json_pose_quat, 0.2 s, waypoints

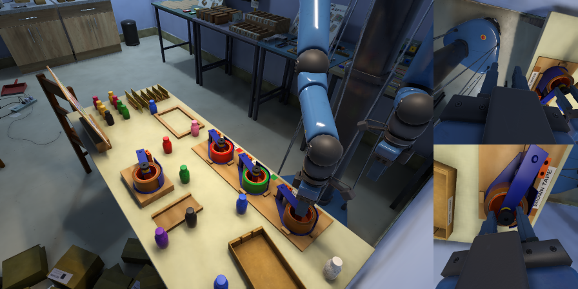R 488 182 80, 0 0 -100, -93 -36 0, 38. L 274 265 151, 0 0 -100, 100 0 0, 29. Base. Camera 952 359 694, -47 -59 -66, -79 62 0
{"right": {"position": [0.488, 0.182, 0.080], "rotation": [0.000, -0.826, 0.564, 0.001], "gripper": 0.038}, "left": {"position": [0.274, 0.265, 0.151], "rotation": [0.001, 0.707, 0.707, 0.000], "gripper": 0.029}, "base": [0.000, 0.000, 0.000]}

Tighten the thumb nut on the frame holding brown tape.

{"right": {"position": [0.488, 0.182, 0.081], "rotation": [0.000, -0.826, 0.563, 0.001]}}
